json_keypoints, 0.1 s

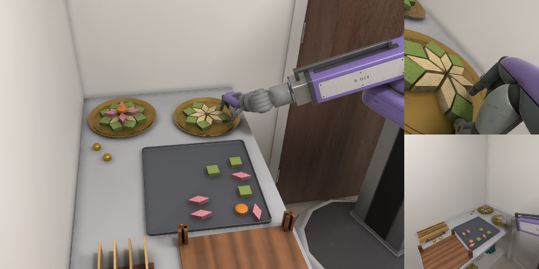R 487 -408 852, 2 -34 -94, 5 -94 34, 22, tips 15 19 122, 15 76 123, 6 36 86, -9 32 78, -18 32 69. Camera 1209 662 1753, -40 -68 -61, -87 49 2
{"arm": {"points": [485.0, -367.2, 965.2, 485.9, -388.5, 845.3, 488.1, -427.6, 859.5], "thumb": [15.5, 19.3, 121.9], "index": [15.4, 76.0, 123.3], "middle": [6.4, 35.9, 85.7], "ring": [-8.6, 31.6, 77.7], "little": [-18.4, 32.1, 69.4]}}

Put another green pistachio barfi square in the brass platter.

{"arm": {"points": [485.1, -367.1, 965.1, 486.0, -389.4, 845.6, 488.1, -426.5, 859.0], "thumb": [15.5, 21.3, 121.9], "index": [15.4, 73.0, 123.3], "middle": [6.4, 36.0, 86.3], "ring": [-8.6, 31.5, 77.6], "little": [-18.2, 32.2, 69.7]}}
